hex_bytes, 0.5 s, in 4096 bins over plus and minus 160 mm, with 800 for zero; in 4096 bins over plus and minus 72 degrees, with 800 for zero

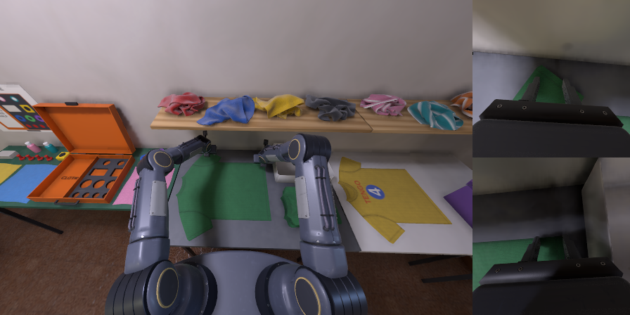R 154 750 634, 1 87 50, 100 0 -2, 45. L -172 751 711, 1 87 50, 100 0 -2, 46. Base. Head 0 48. Camera 774, 0 74 67, 100 0 0

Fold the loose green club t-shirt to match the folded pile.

7D380184080080080096C7DC80084E800800800951800800800800800
